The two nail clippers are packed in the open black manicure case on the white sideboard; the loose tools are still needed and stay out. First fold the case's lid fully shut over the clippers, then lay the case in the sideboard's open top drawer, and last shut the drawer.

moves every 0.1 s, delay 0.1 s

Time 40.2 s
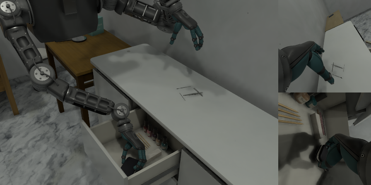C534 R490719442474581447590500456055t516511625i521582625m504582625r488576621e398642490 L544613509501600496416502554096t515512623i521394624m504394625r487393622e536619597

R500505500
R500505500
R500505500
R500505500
R500500500
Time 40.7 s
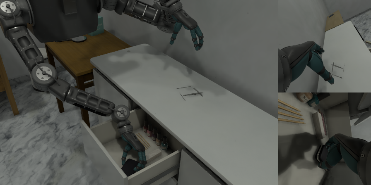C534 R490721442474581447590500456055t514511624i520581625m504582625r488576621e400642491 L544613509501600496416502554096t515512623i521394624m504394625r487393622e536619597

R499499500t502523497
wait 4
Rt501518498i500490499m500494499
Rt500506500i500497500m500498500
Rt500499500i500501500m500501500r500501500
Rt500497500i500503500m500503500r500504500
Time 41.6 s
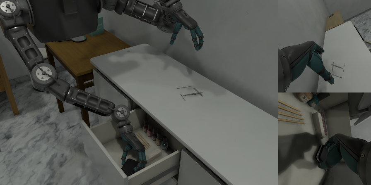C534 R490721442474581447590500456057t514510625i521582625m504583625r488576621e399642491 L544613509501600496416502554096t515512623i521394624m504394625r487393622e536619597

Rt500495500i500505500m500505500r500506500
Rt500490500i500511500m500510500r500516500
Rt501492500m500507500
Rt501496500i500505500
hold
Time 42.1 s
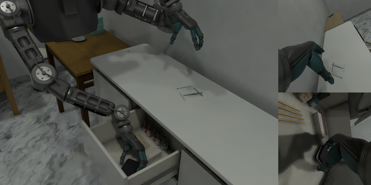C534 R490721442474581447590500456077t515501625i521593625m504592625r488591621e399642491 L544613509501600496416502554096t515512623i521394624m504394625r487393622e536619597

Ri500499500
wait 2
R500492500
R502484499
R510483494
R517490491
R517501494
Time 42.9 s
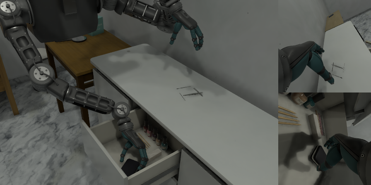C534 R491717441474581447590500456076t515501625i521593625m504592625r488593621e399641489 L544613509500600496416502554096t515512623i521394624m504394625r487393622e536619597

R510510497
R502510499
Rt501501500
hold
Rt504503500
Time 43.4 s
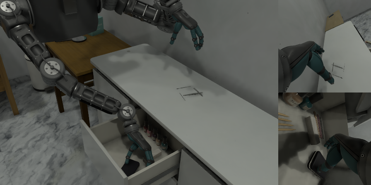C534 R496718439473581447590501456078t512499624i521593625m504592625r488593621e408638495 L544613509501600497416502554096t515512623i521394624m504394625r487393622e536619597

hold
R497495499t505504501
R497480498e484497479
R496462497t504503501e477492470
R496449496t500499500e475488468
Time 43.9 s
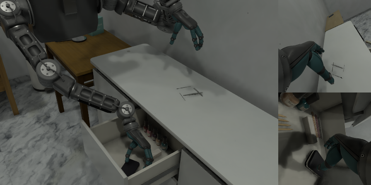C534 R495713439474581447590500456074t517503625i521593625m504592625r488593621e405638492 L544613509500600497416502554096t515512623i521394624m504394625r487393622e536619597

R495443497501498498500t498498500e472487468
R495442498502493496500e467486467
R493442497504489493500e461485468
R491442496505487491500e459483470
R484447495506486491500
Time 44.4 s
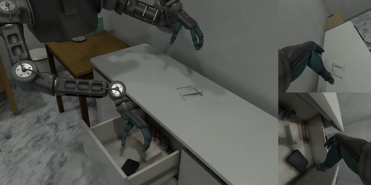C534 R493684438486584448594495466076t515501625i521593625m504592625r488593621e389631475 L544613509500600496416502554096t515512623i521394624m504394625r487393622e536619597

R474457493506485490500
R465471492506485490500
R463484491506484490500
R460494491507484489500
R455500489507484489500
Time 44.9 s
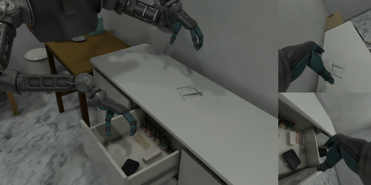C534 R479667434514589456598481491076t515501625i521593625m504592625r488593621e362625464 L544613509500600496416502554096t515512623i521394624m504394625r487393622e536619597

R453501489506486490500
R460501490505489492500
R469501492504491494500
R473501494504492495500
R474501493504492495500
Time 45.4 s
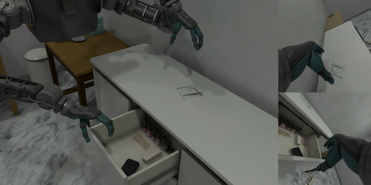C534 R461667430535588469594466510076t515501625i521593625m504592625r488593621e337616463 L544613509500600496416502554096t515512623i521394624m504394625r487393622e536619597

R475502493504492495500e480506509
R477502494504492494500e482518513
R477503496504491494500
R474507494504489492500
R471515492505486491500
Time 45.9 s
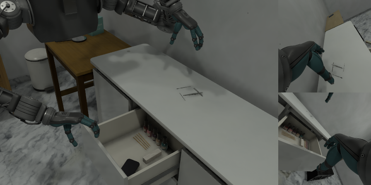C534 R448668428547586481588457520076t515501625i521593625m504592625r488593621e327619468 L544613509500600497416502554096t515512623i521394624m504394625r487393622e536619597

R475531494505486490500
R483545497504487491500
R494554501504488492500e531533508
R502553502504489492500e542528504
R509542504503492494500
